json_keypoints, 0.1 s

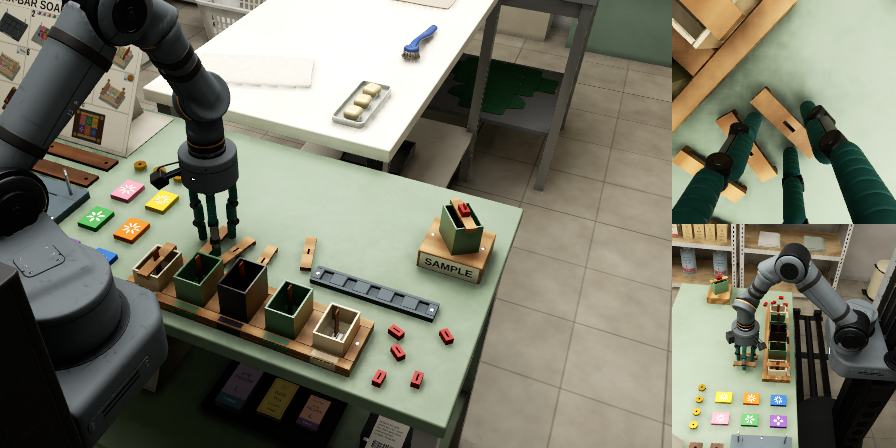R 467 58 19, 0 0 -100, -1 100 0, 47. Base. Camera -326 -527 847, 71 31 -63, 42 -91 3
{"arm": {"points": [467.3, 58.2, 139.5, 467.9, 24.7, 19.5, 466.9, 91.7, 19.5]}, "base": [0.0, 0.0, 0.000]}

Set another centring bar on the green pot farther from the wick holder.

{"arm": {"points": [466.8, 57.4, 139.5, 467.6, 44.4, 19.4, 467.2, 71.5, 19.6]}}
